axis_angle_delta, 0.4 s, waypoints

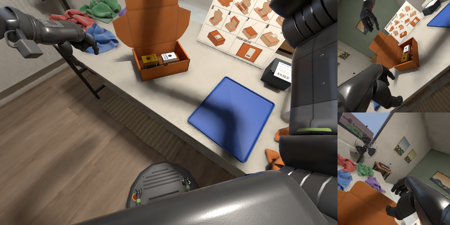R 718 -121 1114, 48 5 -87, 87 10 48, 40, tips 15 20 125, 21 75 126, 4 75 125, -12 76 122, -28 78 109. L 557 160 961, 23 -5 -97, -60 78 -19, 32, tips 15 -13 125, 15 -77 126, 6 -43 74, -10 -40 66, -21 -39 60. Base. Camera 143 -16 1247, 46 -14 -88, -22 -97 4

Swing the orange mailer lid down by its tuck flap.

right position: 3.5 0.5 -3.8; rotation: -0.11 0.99 -0.04 4.5; gripper: 4.1; thumb: 0.0 -0.1 0.0; index: 0.0 0.0 0.0; middle: 0.0 0.0 0.0; ring: 0.0 0.0 0.0; little: 0.0 0.0 0.0
left position: 1.3 -2.3 1.8; rotation: -0.41 0.00 0.91 18.5; gripper: 2.6; thumb: 0.0 -0.5 0.0; index: 0.0 0.3 -0.1; middle: 0.0 0.0 0.0; ring: 0.0 0.0 -0.1; little: 0.0 0.0 -0.2
base: 0.0 -0.1 0.0
